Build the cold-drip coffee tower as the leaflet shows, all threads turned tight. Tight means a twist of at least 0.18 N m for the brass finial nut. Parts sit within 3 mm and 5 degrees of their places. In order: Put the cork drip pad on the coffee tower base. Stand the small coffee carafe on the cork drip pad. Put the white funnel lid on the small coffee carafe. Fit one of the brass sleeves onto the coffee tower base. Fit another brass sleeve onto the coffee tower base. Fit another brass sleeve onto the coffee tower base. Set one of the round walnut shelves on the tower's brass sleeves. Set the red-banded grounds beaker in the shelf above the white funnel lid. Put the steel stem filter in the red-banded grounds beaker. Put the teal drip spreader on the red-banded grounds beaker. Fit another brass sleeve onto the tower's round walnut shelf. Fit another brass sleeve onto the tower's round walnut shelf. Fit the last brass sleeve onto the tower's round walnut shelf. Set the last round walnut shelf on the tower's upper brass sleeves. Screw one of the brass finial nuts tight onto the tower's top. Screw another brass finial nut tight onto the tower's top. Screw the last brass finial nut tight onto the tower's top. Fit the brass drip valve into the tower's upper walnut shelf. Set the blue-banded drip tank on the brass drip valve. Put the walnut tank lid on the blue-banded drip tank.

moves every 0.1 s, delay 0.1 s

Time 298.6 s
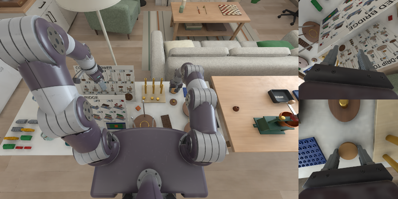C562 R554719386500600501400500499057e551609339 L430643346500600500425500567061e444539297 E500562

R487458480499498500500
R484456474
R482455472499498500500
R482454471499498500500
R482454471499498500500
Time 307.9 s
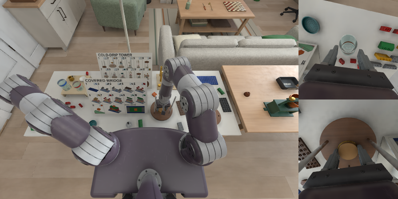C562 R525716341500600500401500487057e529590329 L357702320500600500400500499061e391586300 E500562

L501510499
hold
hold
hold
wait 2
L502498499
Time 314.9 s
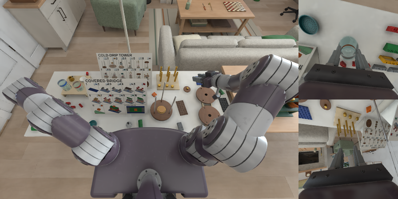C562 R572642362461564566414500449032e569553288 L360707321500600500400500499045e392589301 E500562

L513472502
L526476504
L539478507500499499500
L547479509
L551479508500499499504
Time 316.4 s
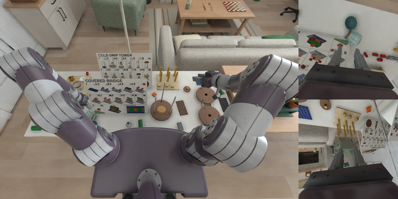C562 R571643362461564566414500449032e569553288 L395685329500600500400500497039e413564307 E500562

L502501496500519500500
L502501496500519500500
L503501496501519500500
L503500496501519500500
L503500496500519500500
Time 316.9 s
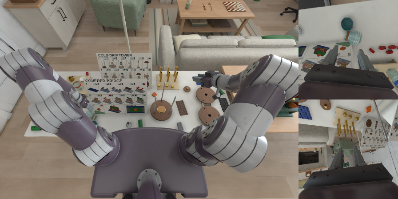C562 R571643362461564566414500449032e569553288 L396686327500600500404500529061e413564307 E500562

L502501496500519500500
L502501496500519500500
L502501496500519500500
L503501496500519500500
L503501496500518500500
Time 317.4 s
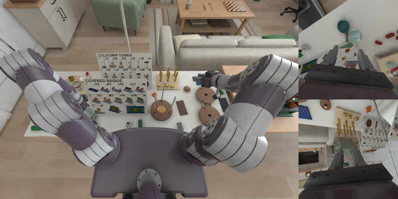C562 R571643362461564566414500449032e568553288 L397687326500600500421500562061e413565307 E500562

L503501497500519500500
L502501497501519500500
L502500496501519500500
L502500496500519500500
L503501496500519500500
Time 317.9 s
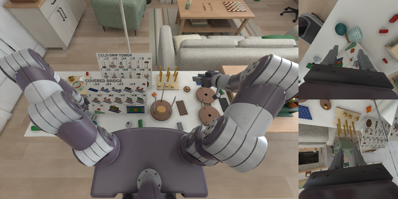C562 R571643362461564566414500449032e568553288 L398688324500600500448500585061e413565306 E500562

L503501496500518500500
L503501496500518500500
L502501497500519500500
L502501497501519500500
L503501496501519500500
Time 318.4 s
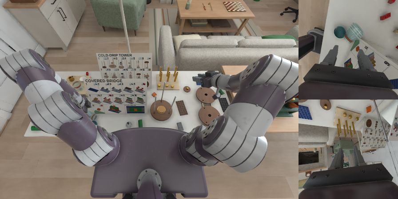C562 R571643362461564566414500449032e568553288 L399689323500600500484500599061e414565306 E500562

L503501496500519500500
L502501496500519500500
L502502497500519500500
L502502497500518500500
L502504496500517500500
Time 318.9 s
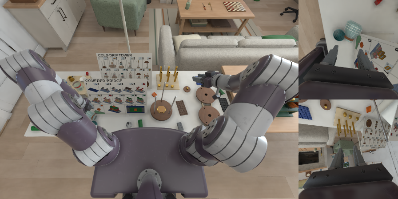C562 R571643362461564566414500449032e568553288 L400690321500600500517500599061e414566306 E500562

L502505496501514501500
L500505497502509506500
L498505499504503510500
L499505501506500512500
L498506500506500513500
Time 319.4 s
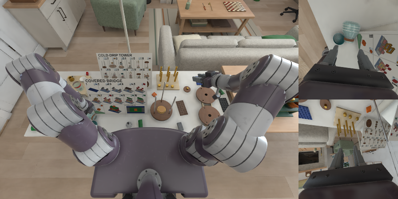C562 R572643362461564566414500449032e569553288 L401693320493600503537500593061e418569304 E500562

L498508498505500513500
L497508497504500512500
L498507497503500510500
L499506499503500508500e502503506
L499506501503500508500e501504509
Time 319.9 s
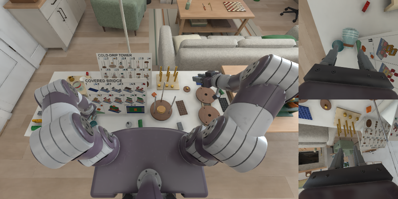C562 R571642362461564566414500449032e568553289 L399696321471595511537501593061e432579291 E500562

Re501500501 L498506501505500510500e501507510
L497508501506500514500e504513511
L496509502508500517500e506520514
L496510502508500518500e506525518
Re499500499 L498508502507500514500e506522514
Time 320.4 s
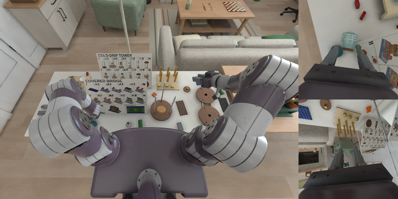C562 R571642362461564566414500449032e568553288 L397701321448583520537501593061e434587299 E500562

L499504500504500507500e503513507
Le500504502
L500499498
hold
hold
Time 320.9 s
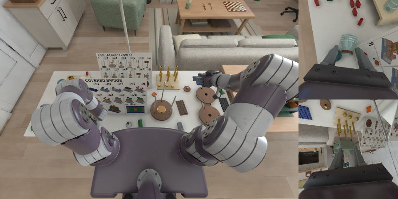C562 R571642362461564566414500449032e568552288 L397702322440577524537500593061e435589301 E500562

hold
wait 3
L499501499
hold
L499500499
hold
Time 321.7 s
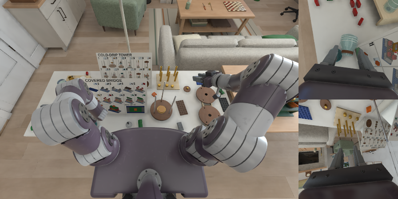C562 R571642362461564566414500449032e568552288 L397703322440577524537500593061e435590301 E500562

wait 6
L501508499500500501495
Re500499500 L501516500e497516511
L501519500
Re500499500 L501519501e495518513
L501516500
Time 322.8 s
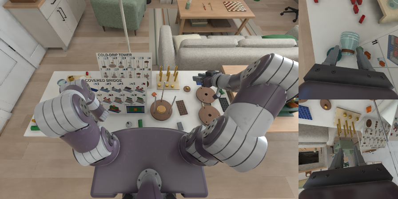C562 R571642362461564566414500449032e568552288 L397708322440576524537500593056e434595304 E500562

L501512499
L500506499e497506505
hold
hold
hold
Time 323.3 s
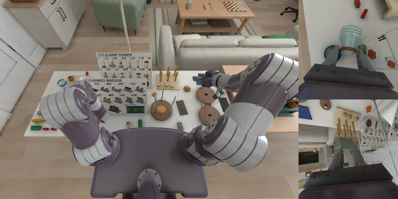C562 R571642362461564566414500449032e568552288 L397714322440576524537500593056e433601307 E500562

hold
hold
L500499500500500500478
hold
hold
L500500499
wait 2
L500493499
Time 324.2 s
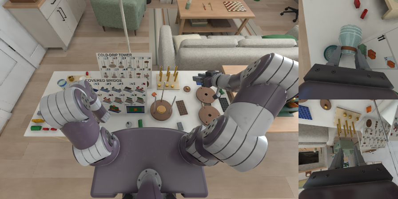C562 R571642362461564566414500449032e568552288 L397714322440576524537500593044e433601308 E500562

L500482499500500499500
L500475499498500496500
L502475499496500490500
L503479498494500485500
L503482498493500483500
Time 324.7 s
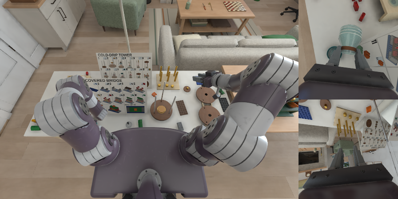C562 R571642362461564566414500449032e568552288 L398704322448583521537500593044e430586304 E500562

L503484498492499482500
L504484497492499482500
L504483498493500483500
L504483498493500483500
L504485499494500483500
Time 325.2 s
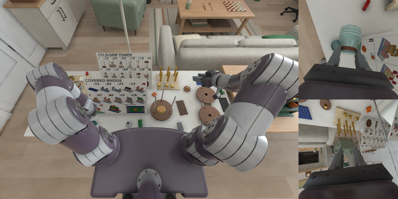C562 R571642362461564566414500449032e568552288 L400697321475596509537501593044e423573303 E500562

L504490499495500486500
L503495498496500490500
hold
L500499499500500499500
L499498500500500500500
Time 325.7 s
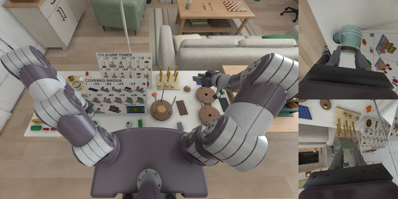C562 R572642362461564566414500449032e569552288 L402693320497600501537500593044e411566311 E500562

L500498500
hold
hold
hold
Le500499498
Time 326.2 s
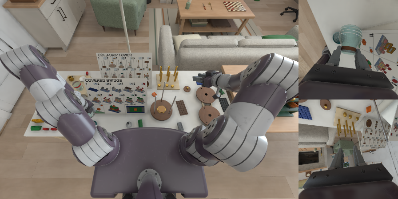C562 R571642362461564566414500449032e569552288 L402692320497600501537500593044e410566312 E500562

Le503501496
Le504501495
Le504501495
Le505501494
Le505501493
Le506502492
Le508502490
Le510503488
Le513504484
Le517505480
Le521507474
L501496499500498499500e525507469
L502491498499493496500
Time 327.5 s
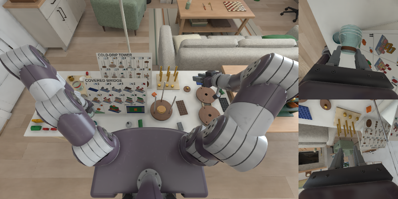C562 R571642362461564566414500449032e569552288 L402692320497600501537500593044e410566312 E500562

Re500500500 L504486498498487492500e521501467
L503489499497484490500
Re498503497 L503491499495484487500e519510465
L502491500494484486500e494500492
L500487495493481487500
